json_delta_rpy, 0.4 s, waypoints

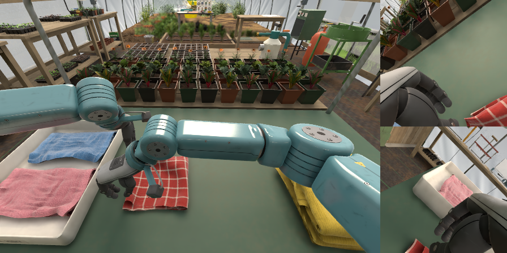R 415 179 51, 0 9 -100, 0 100 9, 12, tips 15 33 124, 21 61 126, 4 61 125. L 558 185 79, -13 -4 -99, -96 -26 14, 21, tips 15 -29 124, 21 -64 125, 4 -65 126. Base. Head 0 40. Camera 206 0 451, 77 0 -64, 0 -100 0

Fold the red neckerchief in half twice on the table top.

{"right": {"position": {"x": 3.7, "y": -6.6, "z": -18.8}, "rotation": {"roll": 1.7, "pitch": -0.1, "yaw": 0.0}, "thumb": {"thumb_x": -0.1, "thumb_y": -0.1, "thumb_z": 0.0}, "index": {"index_x": 0.0, "index_y": 0.8, "index_z": -0.2}, "middle": {"middle_x": -0.2, "middle_y": 0.3, "middle_z": -0.4}}, "left": {"grip": 0.21, "thumb": {"thumb_x": -0.4, "thumb_y": 0.3, "thumb_z": 0.0}, "index": {"index_x": 0.0, "index_y": 0.1, "index_z": 0.0}, "middle": {"middle_x": 0.0, "middle_y": -0.1, "middle_z": 0.0}}, "base": {"forward": -0.1, "left": 0.0, "turn_left": 0.0}}
